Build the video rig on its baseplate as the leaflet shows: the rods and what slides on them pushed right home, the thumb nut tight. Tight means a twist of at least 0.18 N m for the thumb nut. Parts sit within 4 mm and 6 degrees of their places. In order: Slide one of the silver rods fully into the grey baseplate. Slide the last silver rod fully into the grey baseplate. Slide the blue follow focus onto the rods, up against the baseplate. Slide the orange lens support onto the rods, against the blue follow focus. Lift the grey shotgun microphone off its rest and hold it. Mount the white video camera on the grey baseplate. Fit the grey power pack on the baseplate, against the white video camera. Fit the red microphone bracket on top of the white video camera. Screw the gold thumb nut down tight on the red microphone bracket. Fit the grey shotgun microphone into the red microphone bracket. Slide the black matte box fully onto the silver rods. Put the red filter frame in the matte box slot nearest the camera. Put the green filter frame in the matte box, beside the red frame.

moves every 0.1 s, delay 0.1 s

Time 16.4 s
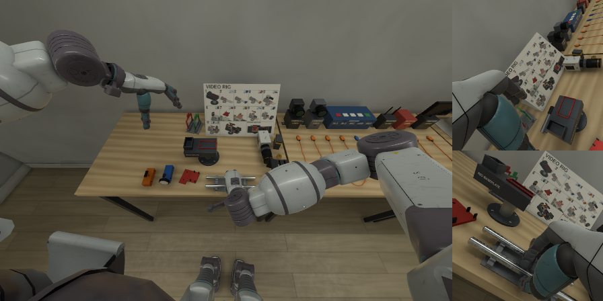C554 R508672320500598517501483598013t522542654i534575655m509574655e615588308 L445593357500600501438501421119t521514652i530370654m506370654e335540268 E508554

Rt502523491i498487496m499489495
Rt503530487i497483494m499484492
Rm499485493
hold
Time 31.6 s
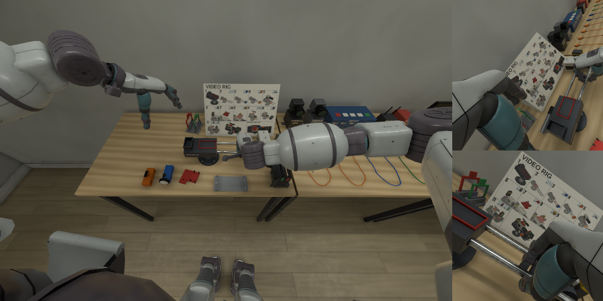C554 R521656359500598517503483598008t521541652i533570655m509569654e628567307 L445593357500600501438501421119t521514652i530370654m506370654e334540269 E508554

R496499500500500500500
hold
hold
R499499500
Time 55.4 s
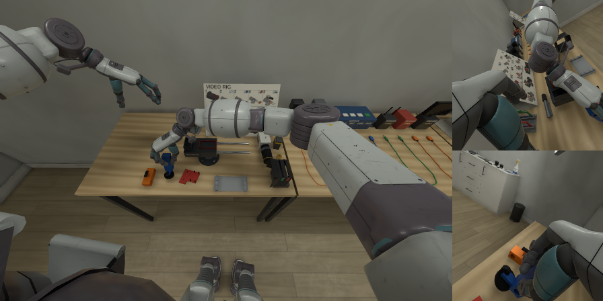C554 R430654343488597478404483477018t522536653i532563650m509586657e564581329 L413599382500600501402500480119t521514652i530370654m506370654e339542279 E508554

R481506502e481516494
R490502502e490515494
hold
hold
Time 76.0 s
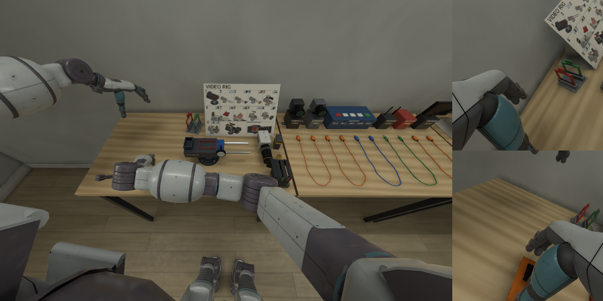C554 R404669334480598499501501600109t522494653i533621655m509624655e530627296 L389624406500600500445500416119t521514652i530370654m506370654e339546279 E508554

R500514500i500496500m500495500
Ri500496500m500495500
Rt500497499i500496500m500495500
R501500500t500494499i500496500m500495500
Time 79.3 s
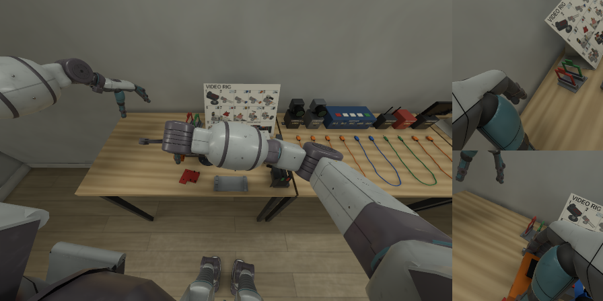C554 R456632347479598500500500600084t522502655i533606655m509606654e580607313 L389624406500600501445501416119t521514652i530370654m506370654e339546279 E508554

R559496515500499500500e555498478
R559497515e554496476
R560499515e554490476
R560499515e552486475
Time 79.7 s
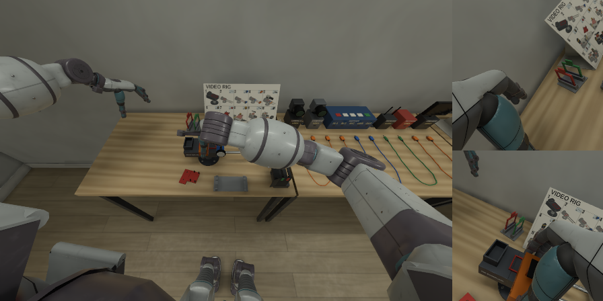C554 R481630353479598500499500600084t521502655i533606655m509606654e604605304 L389624406500600500445500416119t521514652i530370654m506370654e339546279 E508554

R559502515e550485472
R559506515e547486470
R558511515e544487468
R557517514t502528501e540489466
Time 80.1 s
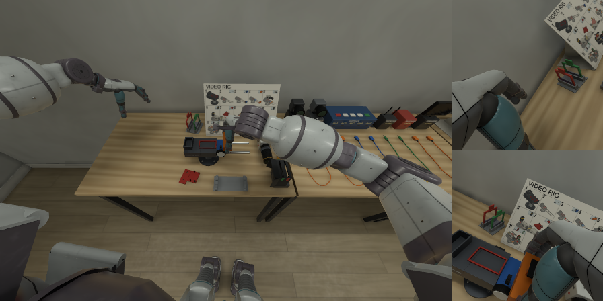C554 R507631359479598500499500600084t521502655i533606655m509606654e626599292 L389623406500600501445500416119t521514652i530370654m506370654e339546279 E508554

R556520514500500499500e536489466
R553520514e531489468
R544522511e523493473
R533524508500500500500e516497479
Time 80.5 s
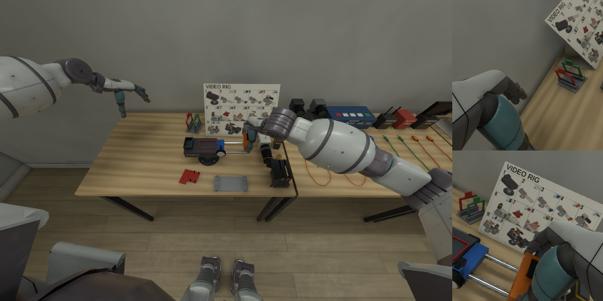C554 R530639366479598500499500600084t521501655i533606655m509606654e641594279 L389623406500600501445501416119t521514652i530370654m506370654e339546279 E508554

R520526505e508502486
R510527502
R504523501
R501518500
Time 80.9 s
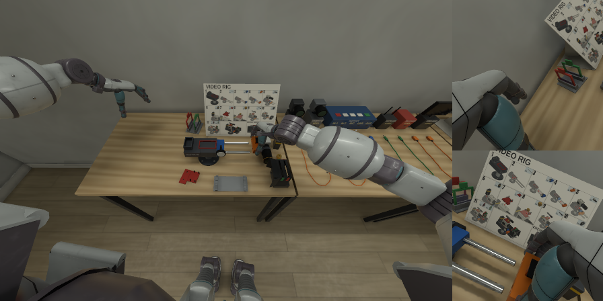C554 R540651368479598499499500600084t521501655i533606655m509606654e645595272 L389624406500600501445500416119t521514652i530370654m506370654e339546279 E508554

R500510500501500500500
hold
hold
hold
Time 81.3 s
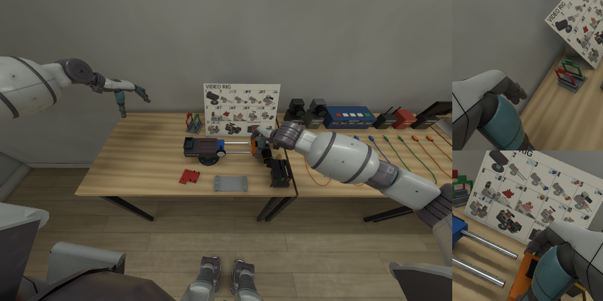C554 R541656368479598500499500600084t521501655i533606655m509606654e645597270 L389623406500600501445500416119t521514652i530370654m506370654e339546279 E508554

R495499500
R490498500499500500500
R490499500
R493500501
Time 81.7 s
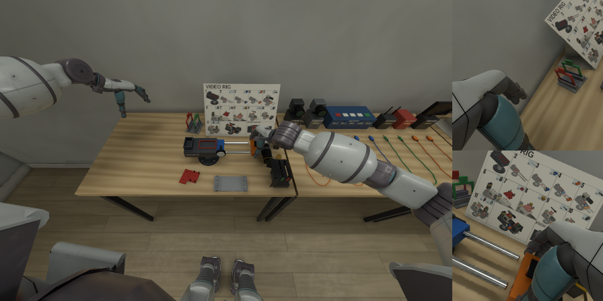C554 R539655368479598500499500600084t521501655i533606655m509606654e644598272 L389624406500600500445500416119t521514652i530370654m506370654e339546279 E508554

R496502500
R497502500
R496500499
R495498499
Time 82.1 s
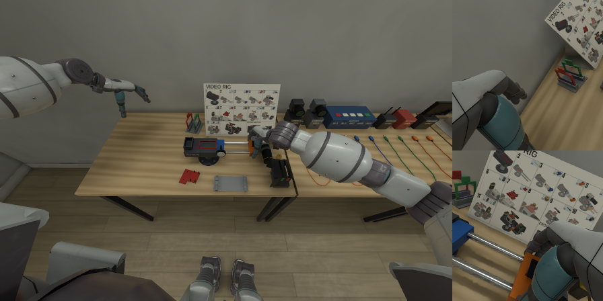C554 R537656368479598499499500600084t521501655i533606655m509606654e642599273 L389624406500600500445500416119t521514652i530370654m506370654e339546279 E508554

hold
hold
hold
R492499500
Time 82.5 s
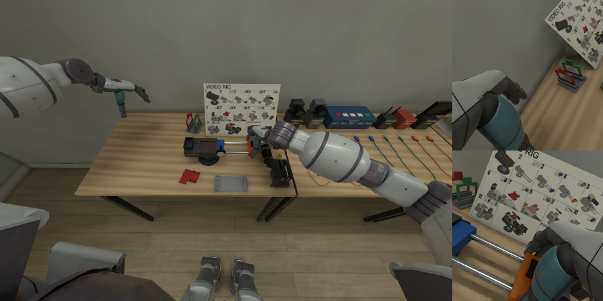C554 R535656368479598499499500600084t521501655i533606655m509606654e642599273 L389624406500600500445500416119t521514652i530370654m506370654e339546279 E508554

R483499500e491504511
R474499500e485507515
R469498500e481510517
R466498500e477511518
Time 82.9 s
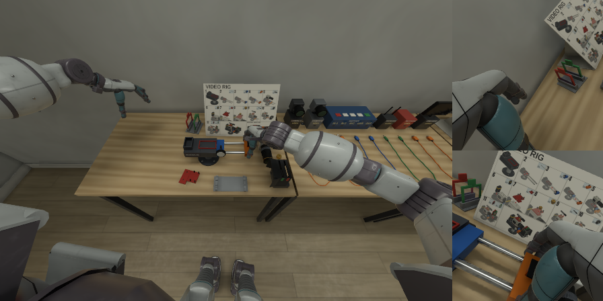C554 R529656368479598499499501600084t521501655i533606655m509606654e638601277 L389624406500600500445500416119t521514652i530370654m506370654e339546279 E508554

R465499499e476511518
R466498500e476510517
R468499500e476510516
R473499500e480508513
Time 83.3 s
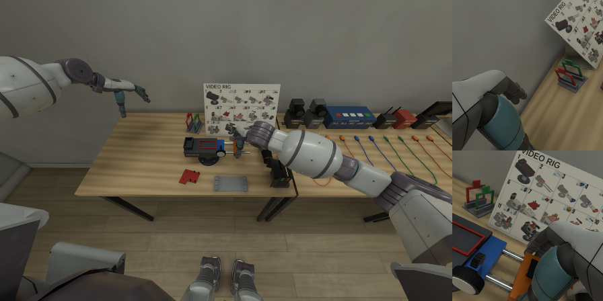C554 R515655368479598499499501600084t521501655i533606655m509606654e628606284 L389623406500600501445500416119t521514652i530370654m506370654e339546279 E508554

R479498500e484506510
R485498499e489504507
R490499499e493502505
hold
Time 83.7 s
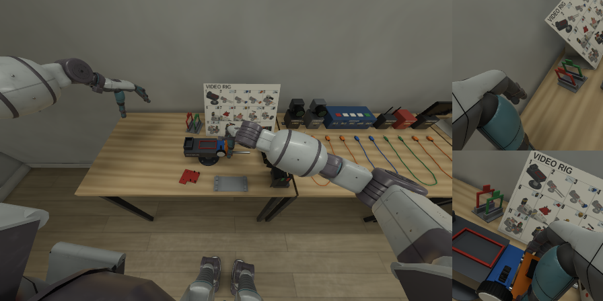C554 R505655368479598499499501600084t521501655i533606655m509606654e621609289 L389624406500600500445500416119t521514652i530370654m506370654e339546279 E508554

hold
hold
hold
Rt501514501i500493500m500492499
R499500500t501500500i500500501m500499500
